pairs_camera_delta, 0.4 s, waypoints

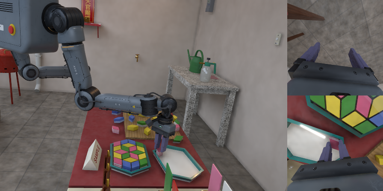R 74 232 1083, -13 95 27, -73 -28 63, 25. L -433 18 1728, -11 95 30, -82 -25 51, 94. Base. Camera 1340, 11 -95 -30

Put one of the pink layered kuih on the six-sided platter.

R: position x=+0 y=+0 z=+0 grip=+15 | L: position x=+0 y=+0 z=+0 | base forward=+0 left=+0 turn_left=+0.0
